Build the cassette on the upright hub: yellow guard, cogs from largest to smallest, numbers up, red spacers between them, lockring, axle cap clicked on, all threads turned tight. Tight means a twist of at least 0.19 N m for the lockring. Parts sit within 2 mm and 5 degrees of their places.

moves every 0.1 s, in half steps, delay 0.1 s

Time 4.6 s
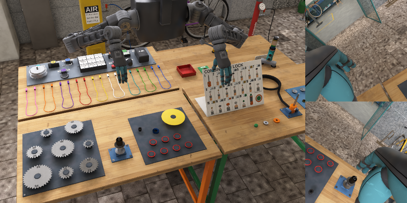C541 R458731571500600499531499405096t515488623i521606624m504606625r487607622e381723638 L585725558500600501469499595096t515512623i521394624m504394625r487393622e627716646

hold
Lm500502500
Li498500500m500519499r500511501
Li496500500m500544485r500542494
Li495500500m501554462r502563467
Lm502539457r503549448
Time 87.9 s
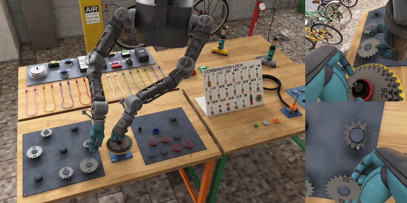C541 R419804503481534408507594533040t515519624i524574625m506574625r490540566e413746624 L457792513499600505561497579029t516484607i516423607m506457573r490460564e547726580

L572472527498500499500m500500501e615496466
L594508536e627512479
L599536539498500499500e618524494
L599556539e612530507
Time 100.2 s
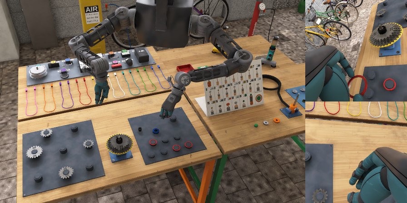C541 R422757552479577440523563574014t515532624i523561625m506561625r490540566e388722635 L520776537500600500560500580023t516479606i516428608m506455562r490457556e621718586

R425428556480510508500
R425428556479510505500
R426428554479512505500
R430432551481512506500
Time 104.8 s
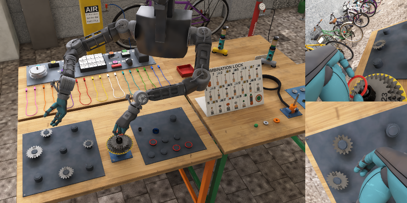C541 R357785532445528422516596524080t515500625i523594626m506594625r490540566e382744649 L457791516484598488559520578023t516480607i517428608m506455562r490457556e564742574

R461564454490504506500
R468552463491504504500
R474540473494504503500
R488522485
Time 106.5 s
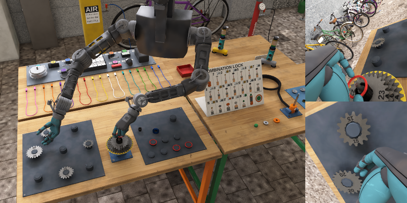C541 R347803521441516421509599513080t515500625i523594626m506594625r490540566e390752639 L457793515483598487559520578023t516480607i517428608m506455562r490457556e564743575

R494528490490498506500 L500524496504502500500
R491524486493498505500 L498526495
R487508482 L494516495503500499500
R484500478
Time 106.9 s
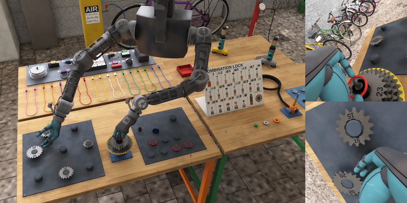C541 R346807519441510420506599508080t515500625i523594626m506594625r490540566e393754637 L457797514483598490560518578023t516480607i517428608m506455562r490457556e562744575

R488500480t500502500i500497500m500497500 L498502499
R492504489t500504500i500498500r500500499
R497506496t500509500i500496500m500495500r500500497
R500504500t500503500i500496500r500501500
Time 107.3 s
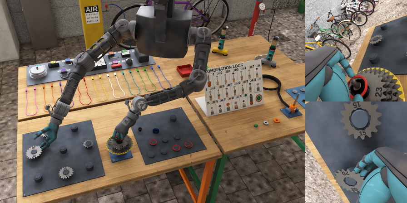C541 R344807516441510420506599508074t515503625i523592626m506592625r490540566e395754633 L457797514484598490560518578023t516480607i517428608m506455562r490457556e562744575

R500504500t500503500i500498500m500497500
R502504501i500497500m500496500
R502504501t500503500i500499500m500498500
Rt501510500i500495500m500495500r500500498
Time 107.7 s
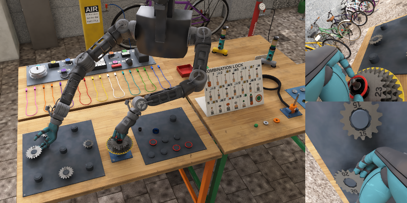C541 R344808516441510420506599508066t515507625i523588626m506587625r490541566e396754633 L457797514484598490560518578023t516480607i517428608m506455562r490457556e562744575

R499502502t501512499i500494500m500494499r500500497
R500502500t501517498i500491500m500490499r500500497
R500504500t500513498i500491499m500491499r500500497
R500504500t499496501i500497500m500497501r500499503
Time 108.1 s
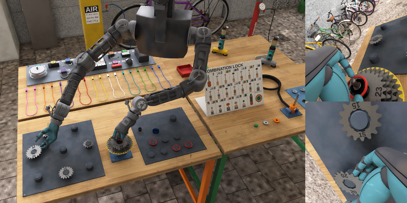C541 R344809516441510420506599508042t516523624i523580626m506579624r490541563e396754633 L457797514484598490560518578023t516480607i517428608m506455562r490457556e562744575

R502504501t499499501i500498500m500499501r500499503
Rt500505500i500496500m500497500r500500501
R500504500t500501500i500499500m500499500r500500501
R499504502t500506498i500495499m500495499r500501500
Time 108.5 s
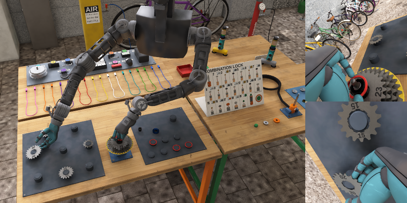C541 R344809516441510420506599508035t515525624i523575625m506575625r490540565e396755633 L457797514484598490560518578023t516480607i517428608m506455562r490457556e562744575

Rt500499500i500495500m500496500r500500501
R499504502m500496500r500500501
R500506500t500500501i500497500m500496500 Lt501493497
Ri500496500m500496500
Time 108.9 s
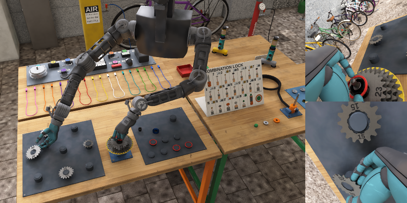C541 R344810516441510420506599508031t515525624i523571625m506571625r490540566e396755633 L457797514484598490560518578023t516480607i517428608m506455562r490457556e562744575

R502504501t500503500i500496500m500496500
R499506502t500503500i500496500m500496500
R499506502t500503500i500496500m500496500
R500506500t500503500i500496500m500496500
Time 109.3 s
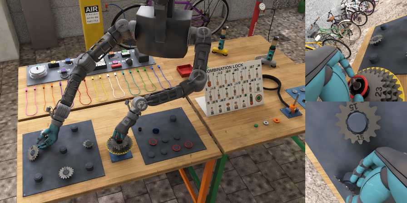C541 R344811516441510420506599508022t515528624i523566625m506565625r490540566e396755633 L457797514484598490560518578023t516480607i517428608m506455562r490457556e562744575

R502504501t500503500i500496500m500496500
R502504501t500503500i500496500m500496500
R500504500t499503500i500496500m500496500
R500506500t499504500i500495500m500496500
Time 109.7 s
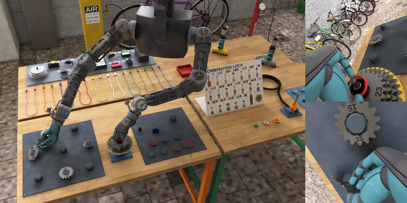C541 R344812517441510420506599508014t516532624i523561625m506560625r490540566e397756632 L457797514484598490560518578023t516480607i517428608m506455562r490457556e562744575

R500504500t500504500i500495500m500496500
Rt500504500i500495500m500496500
Rt500504500i500495500m500496500
Rt500504500i500495500m500496500
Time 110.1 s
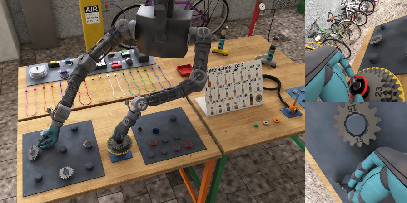C541 R344813517441510420506599508003t515537624i524555626m506555625r490540566e397756632 L457797514484598490560518578023t516480607i517428608m506455562r490457556e562744575

Rt500504500m500496500
R500496500t500504500
R500490500t500502499i500498499m500499499
R500482500t501508497i499495498m500496498r500500498
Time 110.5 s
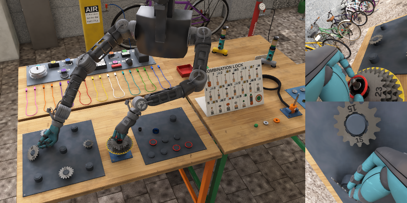C541 R344813517441510420506599508000t515541625i524551626m506551625r490540566e397755633 L457797514484598490560518578023t516480607i517428608m506455562r490457556e562744575

R500476500t502515494i498492497m499493497r500500497
R500470500t501507498i499496499m499496499r500500497
R500462500t500502500i499498500m500499500r500500497
R500454500r500500497
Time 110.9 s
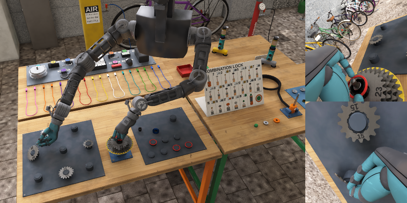C541 R344807517441510420506599508000t515542624i524550625m506550625r490540563e394754635 L457797514484598490560518578023t516480607i517428608m506455562r490457556e562744575

R498454499
R500470500t500504499i500498499r500501499
R500488500i500499499
Rr500501501
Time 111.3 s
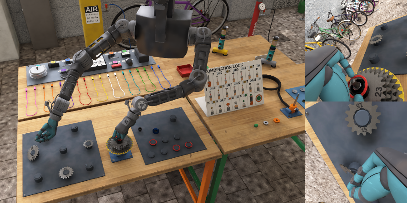C541 R344800517441510420506599508000t515541624i524550625m506550625r490541560e392751636 L457797514484598490560518578023t516480607i517428608m506455562r490457556e562744575

Ri499498499m500498499r500500501
R502500501i499498500
R507498508505500496500t500493501i501509502m500509502r500499501 L499502497498500499500
R513498518510500494500t500473502i503527503m501527503r500499503 L499504497496498498500
